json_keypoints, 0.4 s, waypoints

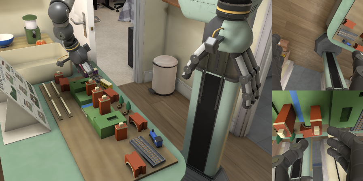R 382 -396 163, -38 11 -92, -34 -94 2, 34, tips 0 -27 145, 23 26 147, 0 25 146, -23 25 147. L 563 253 444, 0 0 -100, 0 -100 0, 126, tips 0 76 145, 23 -74 147, 0 -74 147, -23 -74 147. Base. Camera 1055 432 729, -66 -54 -53, -65 76 2
{"right": {"points": [427.6, -409.4, 272.7, 391.2, -370.1, 162.0, 372.9, -421.2, 163.2], "thumb": [0.0, -26.8, 145.1], "index": [23.0, 25.6, 146.7], "middle": [0.0, 25.2, 146.5], "ring": [-23.0, 25.1, 146.6]}, "left": {"points": [562.9, 252.5, 564.0, 562.6, 179.7, 443.9, 562.7, 325.8, 444.2], "thumb": [0.0, 75.7, 144.9], "index": [23.0, -74.1, 146.5], "middle": [0.0, -74.1, 146.5], "ring": [-23.0, -74.1, 146.5]}, "base": [0.0, 0.0, 0.000]}

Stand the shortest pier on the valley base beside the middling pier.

{"right": {"points": [427.5, -409.5, 272.5, 404.0, -333.6, 160.9, 359.6, -457.9, 163.8], "thumb": [0.0, -69.2, 147.4], "index": [23.0, 94.8, 135.2], "middle": [0.0, 70.4, 148.1], "ring": [-23.0, 94.3, 136.0]}, "left": {"points": [562.6, 253.1, 564.0, 562.5, 180.1, 444.0, 562.6, 326.2, 444.1]}, "base": [-0.1, 0.1, 0.000]}
